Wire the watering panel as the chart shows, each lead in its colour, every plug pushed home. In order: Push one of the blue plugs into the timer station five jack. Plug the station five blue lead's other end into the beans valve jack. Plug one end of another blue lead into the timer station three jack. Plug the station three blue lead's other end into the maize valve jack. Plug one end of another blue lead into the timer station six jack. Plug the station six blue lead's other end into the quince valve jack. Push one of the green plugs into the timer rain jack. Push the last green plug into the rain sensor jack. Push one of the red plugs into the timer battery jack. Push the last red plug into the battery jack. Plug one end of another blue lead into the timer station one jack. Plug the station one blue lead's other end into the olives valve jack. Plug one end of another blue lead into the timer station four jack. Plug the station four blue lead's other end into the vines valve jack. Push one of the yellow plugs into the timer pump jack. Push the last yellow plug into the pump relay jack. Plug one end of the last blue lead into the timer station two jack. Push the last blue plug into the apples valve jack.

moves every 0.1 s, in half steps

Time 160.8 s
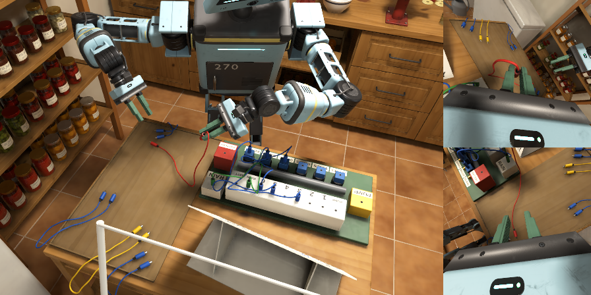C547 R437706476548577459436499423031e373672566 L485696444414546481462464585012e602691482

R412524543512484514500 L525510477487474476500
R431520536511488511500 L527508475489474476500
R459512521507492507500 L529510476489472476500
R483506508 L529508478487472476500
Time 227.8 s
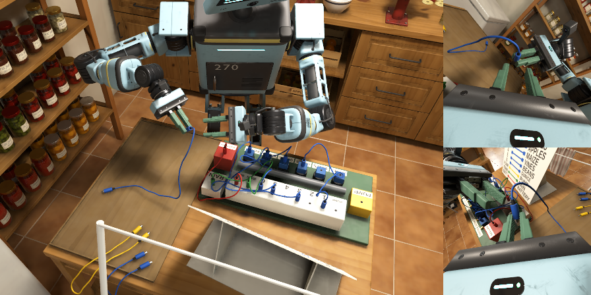C547 R474701454556553436425500434013e381693531 L486697454403521512498444583034e590723492

hold
hold
hold
R500500502
hold
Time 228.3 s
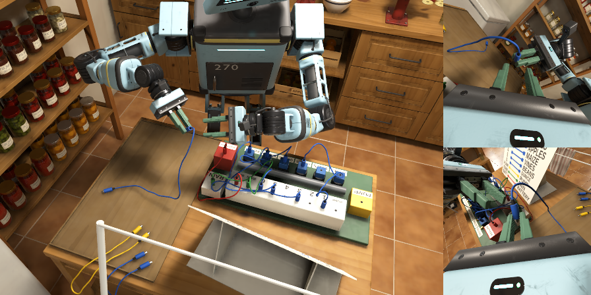C547 R474701454556553436425500434013e381693531 L486697454403521512498444583034e590723492

hold
hold
L490498499
L476496497
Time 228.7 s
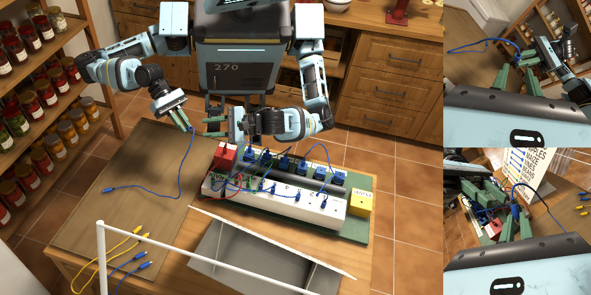C547 R474701454556553436425500434013e381693531 L485697454403521512498444583034e590722492

L456494494
L447494491502500502500
L452498496
L466504500
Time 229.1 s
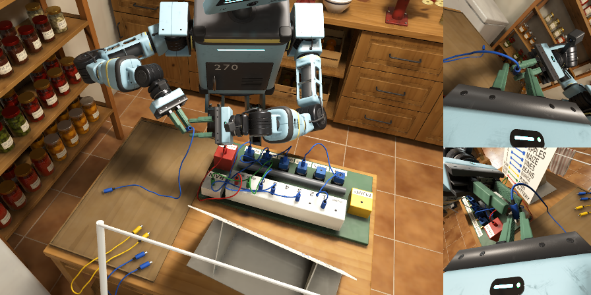C547 R473701454556553436425500434013e381693531 L475696453403520512498443582034e582720490

L482504502
L494502501
hold
hold
L500502500500500500466
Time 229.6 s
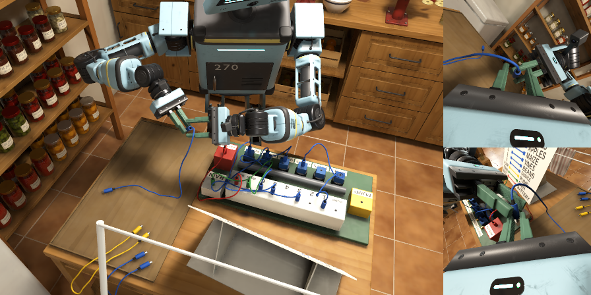C547 R474701454556553436425500434013e381693531 L473696453403520512498443582034e580720490

hold
L500500500
hold
hold
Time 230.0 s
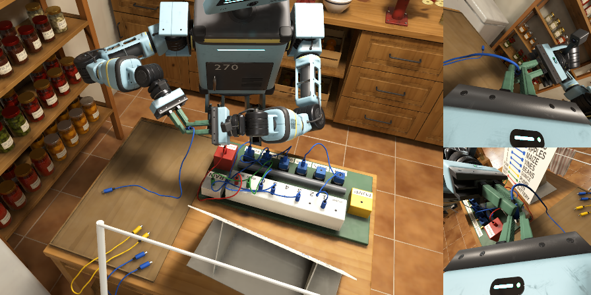C547 R474701454556553436425500434013e381693531 L473697453403520512498443582013e580720490

R500500500498500500500
R500500500498500500516
hold
hold
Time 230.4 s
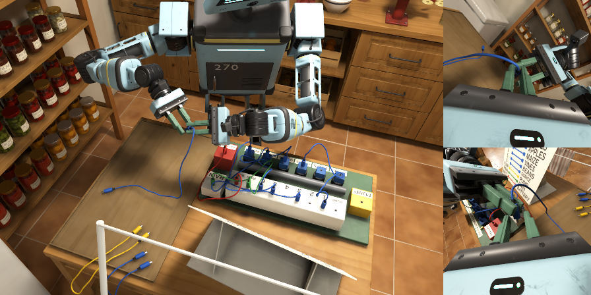C547 R474701454556552436425499434029e381693531 L473697453403520512498443582013e580720490

hold
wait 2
R490496513 L506494497
R477492523502502500500 L515488492
R460494525508504503500 L530482486
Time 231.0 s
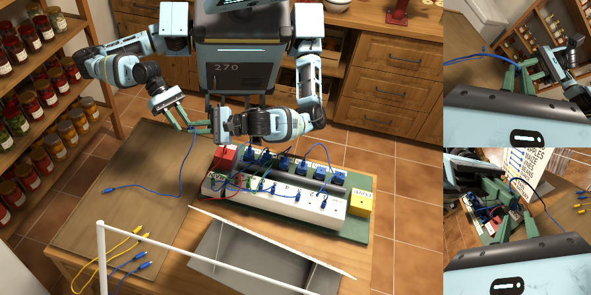C547 R470700457555553436424500435029e379691535 L475695452403520512498443582013e581719489

R449498520513508506500 L541482481e516494498
R445508501521512509500 L539488481
R445518485527514509500 L530496488
R447522475531516512500 L517500492
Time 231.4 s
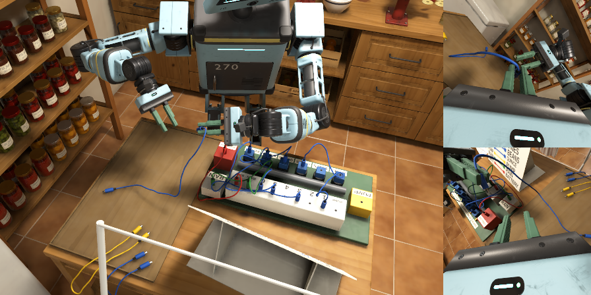C547 R458703457546567441419505442029e377687539 L483693448403520512498443582013e584718489

R447522475530518514500 L506498497
R446526477530518514500
R444530477528520514500
R445534475527520513500 L500500500
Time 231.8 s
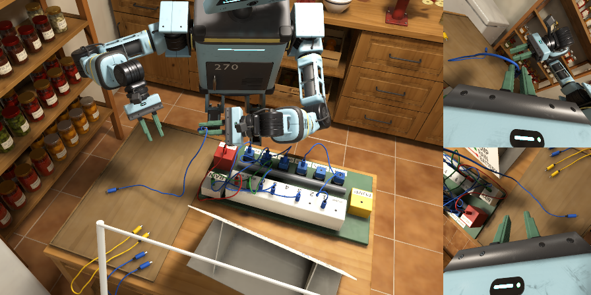C547 R448708452533581451412508454029e380688532 L483693448403520512498443582013e585718489

R445536475526522515500
R444538477526522517500
R444538477526522517500e516498466
R444542477524522517500
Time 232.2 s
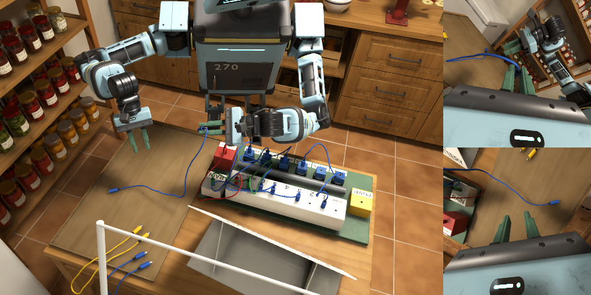C547 R434717446514593466404504472029e383689525 L483693448403520512498443582013e585718489

R444544477524522517500
R444548477524524519500
R444552477522524521500
R444554479520524521500
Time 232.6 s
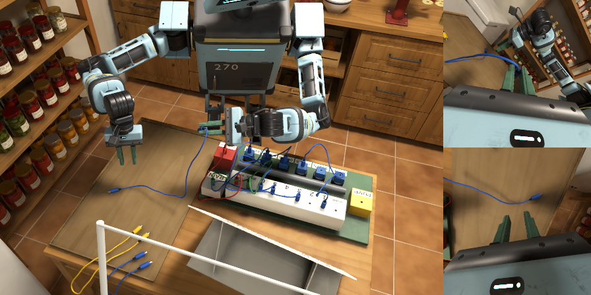C547 R422727442496598482401494489029e388690518 L483693448403520512498443582013e585718489

R446552479520522519500
R456540482516518516500
R469528488511512511500
R485514494505508507500
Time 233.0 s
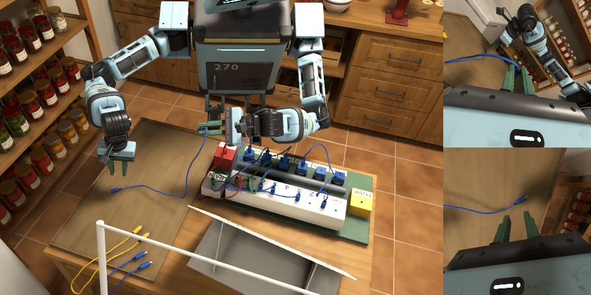C547 R414735438484599494401484499029e392692512 L483693448403520512498443582013e585718489

R494506497500510502500
R500500500492544499500
R500500500487584494500
R500500500483604494500
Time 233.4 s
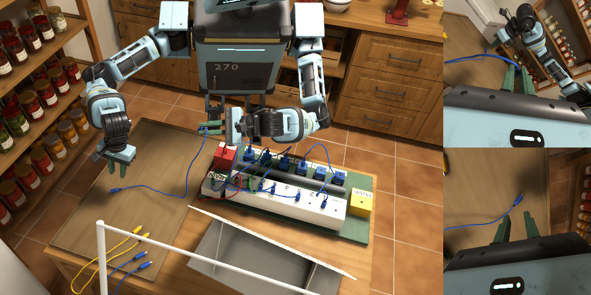C547 R414736438484599494410488542029e393693512 L483693448403520512498443582013e585718489

R500502500483608494500
R500500500483608492500
R500500500485600492500
R500500500490564497500
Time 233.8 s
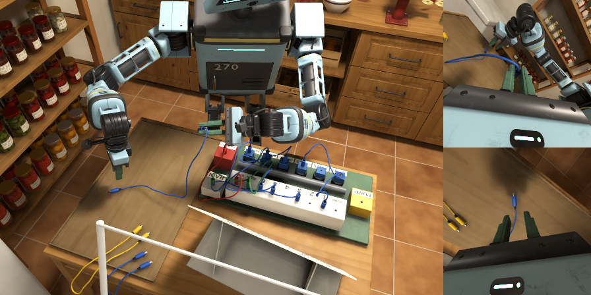C547 R414736438484599494462499593029e394696511 L483693448403520512498443582013e585718489

R500500500496524499500
hold
R500500500
hold
R492500497502496496500
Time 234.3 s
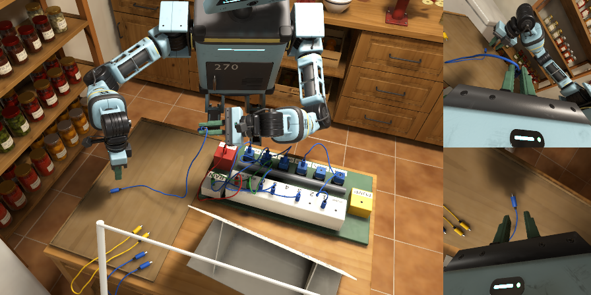C547 R414736438484598494467500594029e394696511 L483693448403520512498443582013e585718489

R483500492503492490500
R470500486506488483500
R460502483509484477500
R454500480509482473500
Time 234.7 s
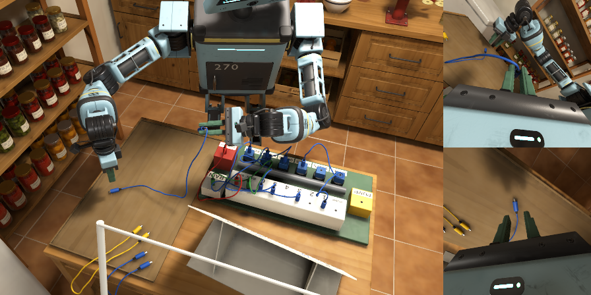C547 R408736436496600499459500591029e394695511 L483693448403520512498443582013e585718489

R452498480508480473500
R458500483507482475500
R468500486505486480500
R481500492502492488500
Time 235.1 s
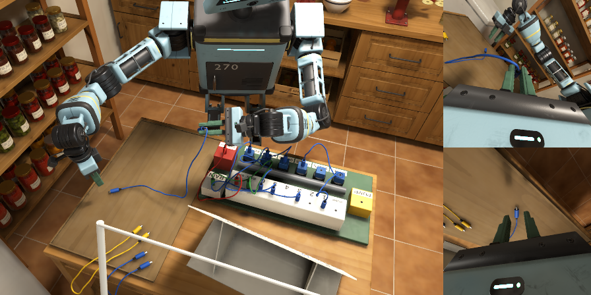C547 R399736432515599505448504585029e399692505 L483693448403520512498443582013e585718489

R492500497499490496500
R498500500492456499500
R498498500486416498500
R498500500482396496500
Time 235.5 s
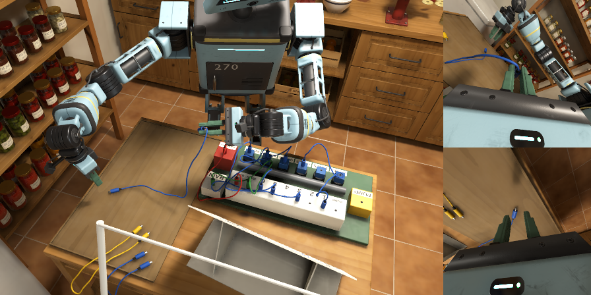C547 R398736432516599505423509563029e399691504 L483693448403520512498443582013e585718489

R500500498480392495500
R500500500480390495500
R500500500482392496500
R500500500482392496500
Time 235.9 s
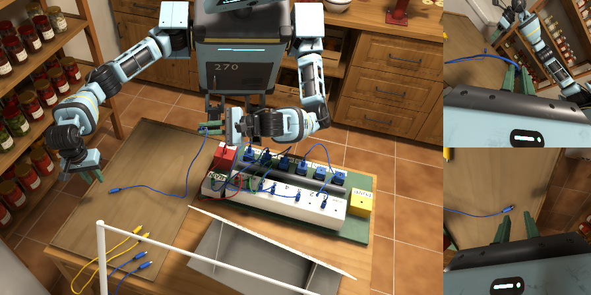C547 R398736431516599505402517486029e399690504 L483693448403520512498443582013e585718489

R500500500480392495500
R500500500480392495500
R500500500482392496500
R500500500483392494500
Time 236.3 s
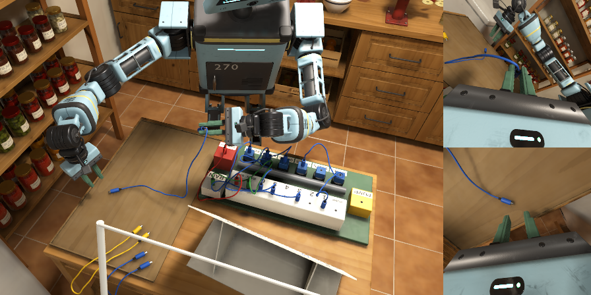C547 R398736431516599505444513418029e399690505 L483693448403520512498443582013e585718489

R500500500481392493500
R500500500480392495500
R500500500482398496500
R500500500490436497500
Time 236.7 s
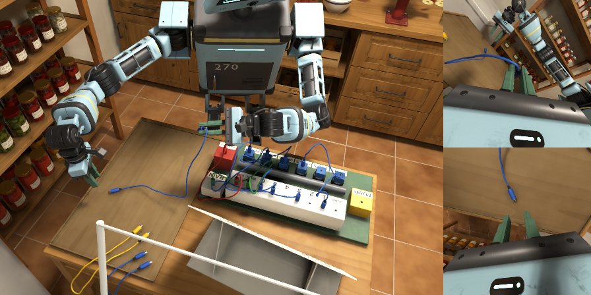C547 R398736431517598505519501402029e398689505 L483693448403520512498443582013e585718489

R500500500496476499500
hold
hold
R508514503
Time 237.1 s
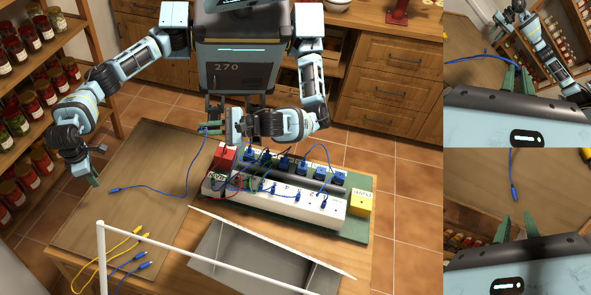C547 R398736431517599505530500404029e398689505 L483693448403520512498443582013e585718489

R517532506
R527552509500498500500
R531564510
R525564507500498500500
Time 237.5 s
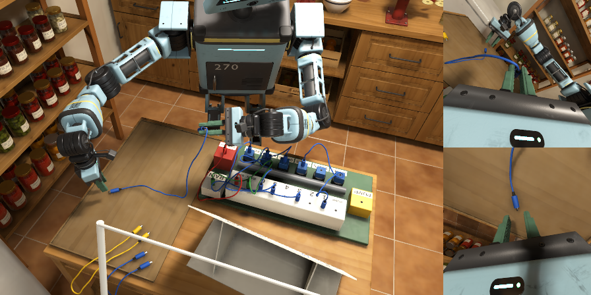C547 R403746433516599505531500405029e397695507 L483693448403520512498443582013e585718489

R514552504
R506536503
R502522500
R500510500
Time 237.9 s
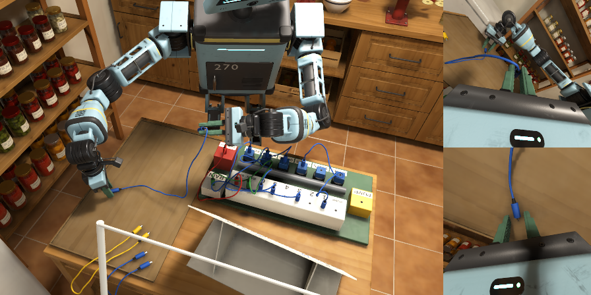C547 R405754434516599505531500405029e398698508 L483693448403520512498443582013e585718489

R500504500
R500504500500500500471
hold
hold
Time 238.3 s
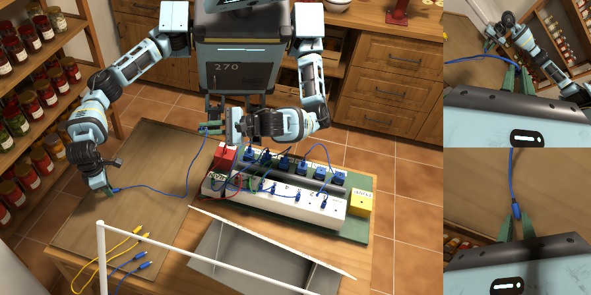C547 R405754434516599505531500405014e398698508 L483693448403520512498443582013e585718489

hold
hold
hold
hold
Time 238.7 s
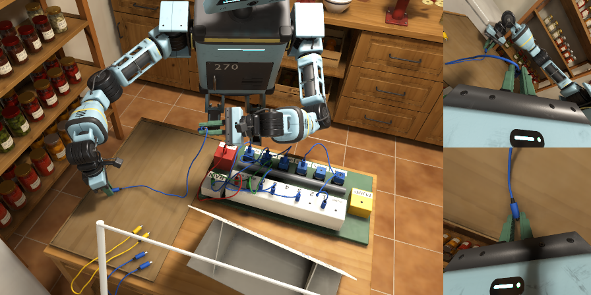C547 R405754434516599505531500405013e398698508 L483693448403520512498443582013e585718489

hold
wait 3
R500490498
R502472500
R508444503499502496500
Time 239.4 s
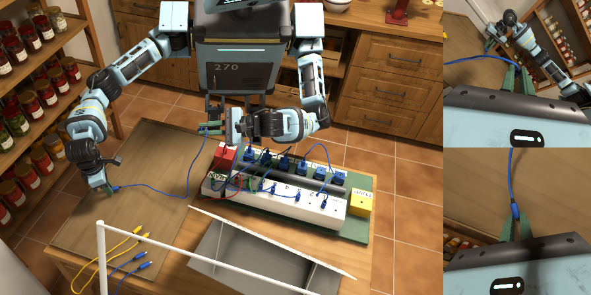C547 R405751434517598505531500405013e397697508 L483693448403520512498443582013e585718489

R519424507499504494500
R541416511498508488500 L502500500498498498500
R564418518498514484500 L509502495498496498500
R576418522497518479500 L522502487495492493500
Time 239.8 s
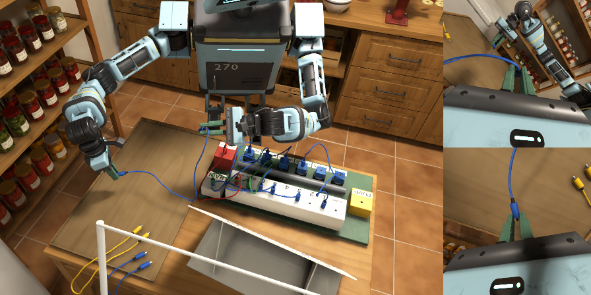C547 R413735436524597502525496403013e393693511 L484693448403521510496444583013e586718489

R582416523497518475500 L535506476492486487500
R586418525497520473500 L550506470488480480500
R588422525497520473500 L557508465489476478500
R591428526498520471500 L561508461489476478500
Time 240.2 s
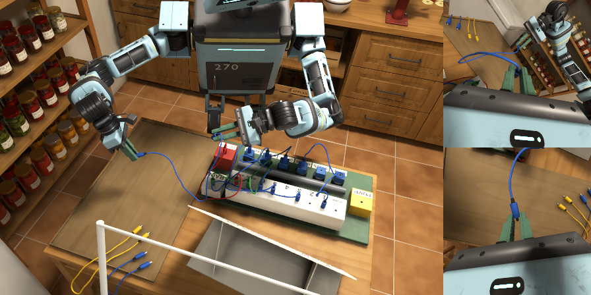C547 R434716442543590493507489401013e390692515 L495694441407535493476453585013e595714488

R595432526498520469500 L561508461487476476500
R599436527498520469500 L561508461487476476500
R601438527500520468500 L561506461487474476500
R601444527500520468500 L563506462487474478500
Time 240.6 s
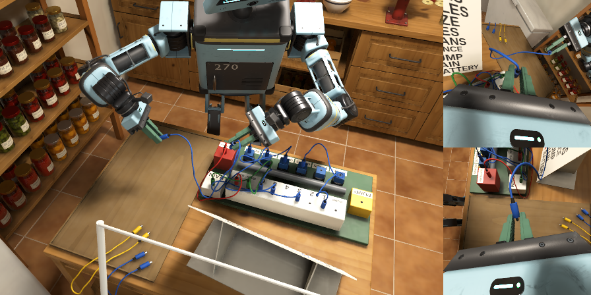C547 R455702448559579484489489401013e389692517 L509695432417549472453468582013e606709488

R599452527500518468500e497504506 L563506464487476478500
R601460529502518466500 L563506464487476476500
R601468529503518464500 L565504462487474476500
R600476525502516466500 L563506464489474478500
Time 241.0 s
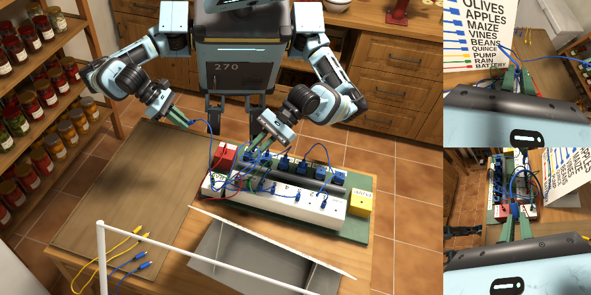C547 R477694454574563476473494404013e389694517 L523697424433558453434485574013e613704489

R594484520502514470500 L563506464489476478500
R579496510501510478500 L561512465488480480500
R560506502502506486500 L558518469492484485500
R535508496 L552528472495490491500
